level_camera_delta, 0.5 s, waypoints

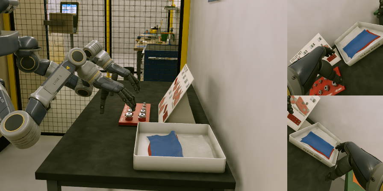R -88 351 1057, 17 98 1, 98 -17 2, 96, tips 15 -12 123, 21 105 124, 4 106 126, -13 107 122, -27 102 104. L -77 352 1304, 18 98 -2, -98 18 11, 96, tips 15 12 123, 21 -106 124, 4 -106 125, -13 -107 122, -28 -104 102. Base. Camera 554, 1 27 96, 100 -2 0

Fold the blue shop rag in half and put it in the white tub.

R457481512500500501500t500500501i500500501m500500500r500500500l499503498 L458482524500500501500t500500500i500500500m500500500r500500500l500500500 B500500500
